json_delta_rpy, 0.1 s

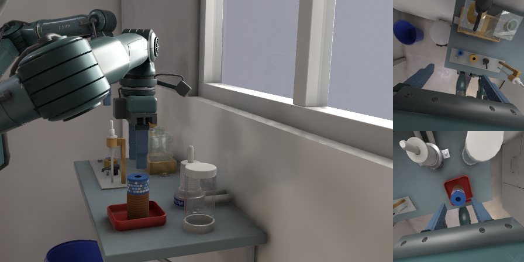R 401 -174 127, -1 0 -100, -4 -100 0, 59. L 405 259 189, 0 0 -100, 0 -100 0, 110. Base. Camera 214 -974 338, 35 92 -19, 94 -35 2

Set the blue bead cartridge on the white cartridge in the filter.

{"right": {"position": {"x": 0.0, "y": 0.0, "z": -0.6}}}
